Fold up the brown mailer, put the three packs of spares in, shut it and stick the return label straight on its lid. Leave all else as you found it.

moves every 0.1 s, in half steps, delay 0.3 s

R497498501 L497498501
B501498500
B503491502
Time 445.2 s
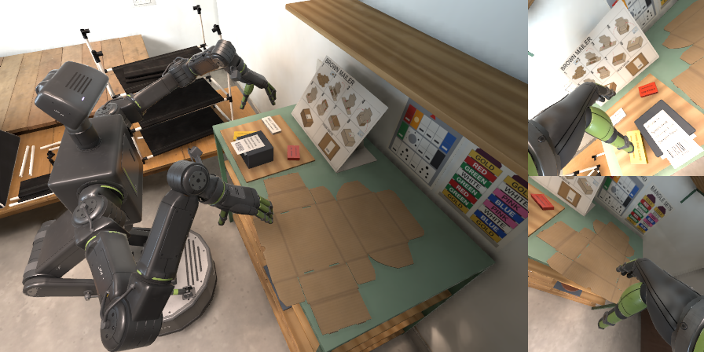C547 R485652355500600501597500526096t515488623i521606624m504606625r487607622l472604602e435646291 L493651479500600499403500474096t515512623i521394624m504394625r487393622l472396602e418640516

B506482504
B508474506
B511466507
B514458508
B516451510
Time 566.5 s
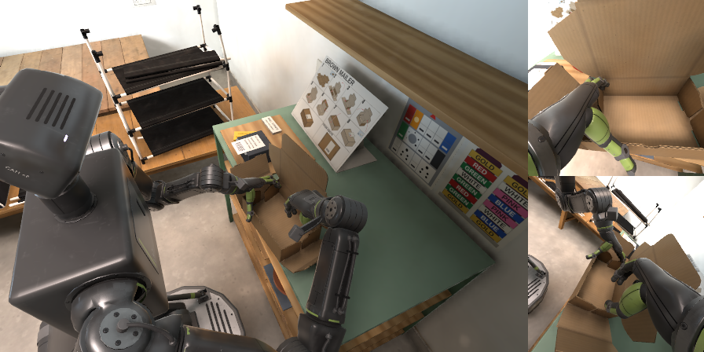C547 R522660355493599514454484587040t515520624i524574625m507576625r490540565l479539559e515652272 L500692393542587473440504420096t515535607i521371608m505370608r487369604l469375584e402692403

R528520440529510514500 Lr510512506
R526526446529510514500m500500501 Lt498497502
R526528447529510514500 Lm488502500
R524532453532508513500 Lr510512506
R520538460532506513500 Lt498497502
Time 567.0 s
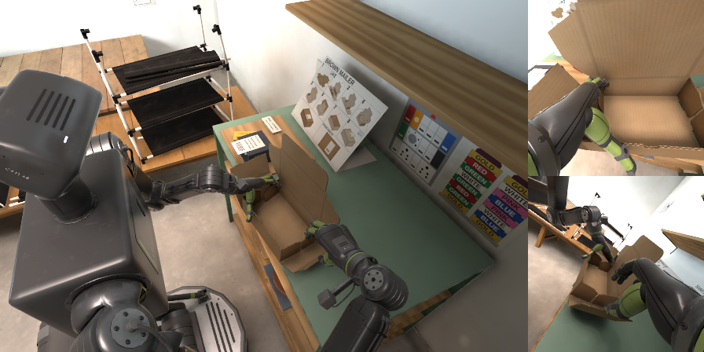C547 R532662337482589542464455582046t515516624i524577625m506578625r490540566l479539560e507659251 L500692393542587474440504420096t515535607i521371608m505370609r487369605l469375584e402692403

R514546471530506512500 Lr510513506
R509548480528506511500 Lm487502500
R503532491517504506500 Lr511513506
hold
Lm487501500
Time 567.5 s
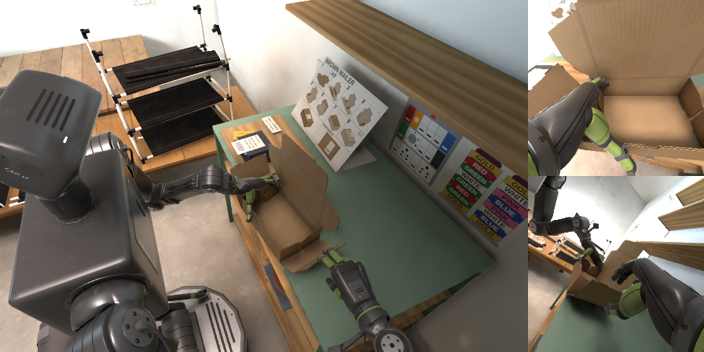C547 R538671327477571567477429567046t515516624i524577625m506578626r490540566l479539560e496669245 L500692393542587474440504420096t515536607i521371608m505371609r487369605l469375584e402692403

hold
hold
R505536504502498501500 L498510499t498496503
R509566509508496503500 L498512499r512513506
R499546523509496503500
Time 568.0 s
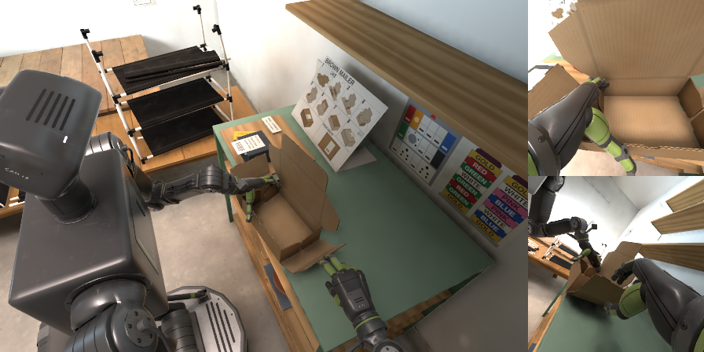C547 R539674326476567571479425563046t515516624i524577625m506578626r490540566l479539560e493672246 L500692393542587474440505420096t515536607i521371608m505371609r487370605l469375584e402692403

R486504535508498503500 Lm486501499
R474478546506500502500
R467470554504500501500 Lr512514507
R466472558502498501500e497506514 Lt497496503
R467476561502492501500e505504523 L500512500
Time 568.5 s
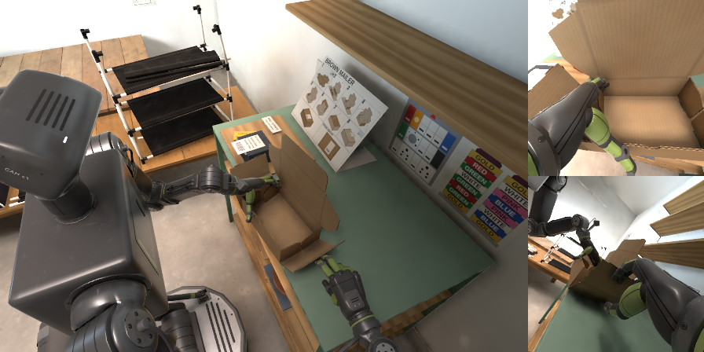C547 R538682332473561574479421558046t515516624i524577625m506578626r490540566l479539560e493676252 L500692393542587474440505420096t515536607i521371608m505371609r487370605l469375584e401692403

R463484568500488500500m500502500e510504533
R456494574494484498500i501506501 Lt502496503r514516508
R458500575482480492500i501508501m501506501 Lt504496503m488508503r515517508
R463506568475480487500i501508501m501507502 Lt506496503m489513506r515511504
R477504543480488489500i501507501m501507502 Lt506497502m491515507r510505501
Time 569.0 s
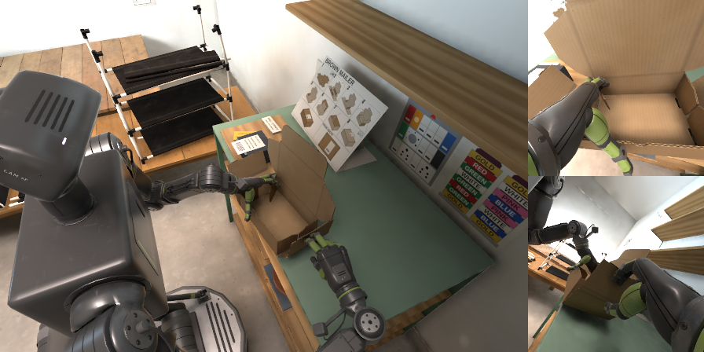C547 R530674345469559575477419554041t515516624i523572625m506573624r490540566l479539560e493677257 L499692394542587474441505419096t510535607i521371608m503363605r484370606l469375584e401692404

Ri500499500 Lt503501499m501503502r500491495
Rm500502500 Lt501503498m504500501r497487494
Rm500499499 Lt499503498m505499501r496489495
R498498499500500500500m500498499 Lr497492496
Ri500499500 L497498501m503503502r497493496
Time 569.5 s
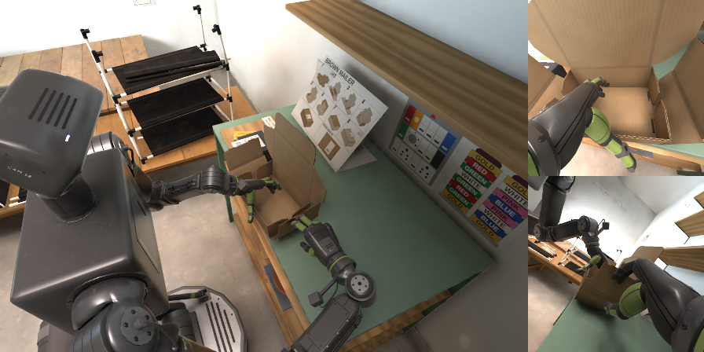C547 R525676356466570563466428561048t515516624i524580626m507580626r490540566l479539560e498675264 L500694393541587472440503420096t516533609i521371608m496371608r495384613l469375584e401693403

Rm500498500 Lm503502501r497493496
L496496501r497494496
Rm499499500 Lm502501500
L497498501
hold
